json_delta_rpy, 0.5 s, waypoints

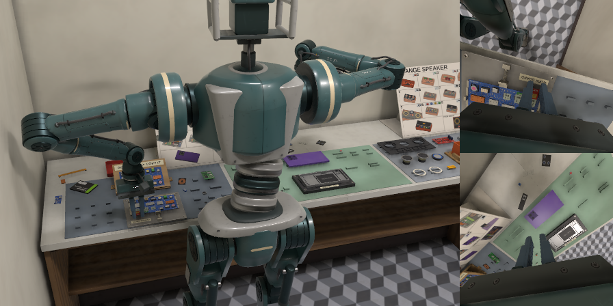R 401 -329 241, 1 1 -100, -49 -87 -1, 15. L 179 306 31, -9 -1 -100, -4 100 0, 15. Base. Camera -1133 382 953, 84 -24 -48, -27 -96 1

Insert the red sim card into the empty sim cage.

{"right": {"position": {"x": 0.3, "y": 0.2, "z": -0.3}}, "left": {"position": {"x": 2.3, "y": -0.9, "z": -6.9}, "rotation": {"roll": -0.5, "pitch": 0.1, "yaw": 1.9}, "grip": 0.12}, "base": {"forward": -0.2, "left": -0.1, "turn_left": 0.0}}
